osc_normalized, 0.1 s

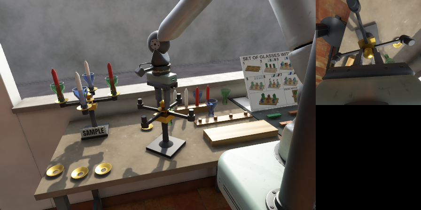R 397 291 190, 0 0 -100, 84 55 0, 29. Base. Camera -282 416 488, 91 -14 -40, -18 -98 -7

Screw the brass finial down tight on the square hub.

[0.000, 0.000, 0.000, -0.002, -0.001, -0.316, 0.60, 0.000, 0.000, 0.000]
